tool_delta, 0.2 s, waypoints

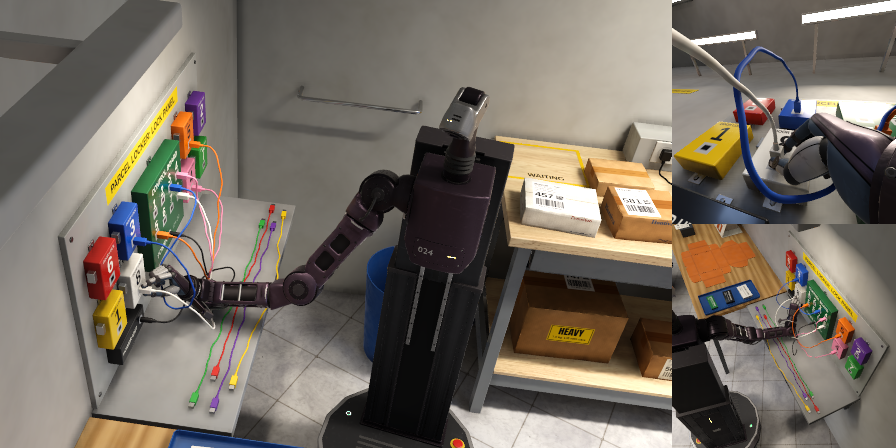R -360 1129 1227, -78 -7 -63, 5 -100 4, 0, tips 18 34 103, 14 52 106, 6 38 53, -9 36 47, -18 35 43. Base. Camera 2152, 5 59 80, 100 -8 0

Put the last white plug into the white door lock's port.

R499500495500499501500t496505498i502487495m500500504r500498505l501499504 B500500500
